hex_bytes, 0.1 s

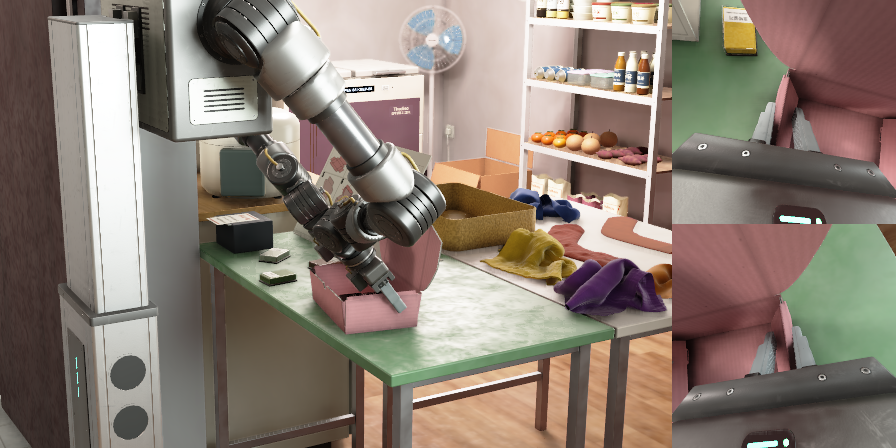R 118 656 1956, 56 80 21, 32 3 -95, 23. L 53 657 2156, 57 81 16, 31 -3 -95, 25. Base. Camera 707, 0 24 97, 100 0 0

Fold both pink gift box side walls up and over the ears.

7E7800826800800800DFC7E4800825800800800DC5800800800
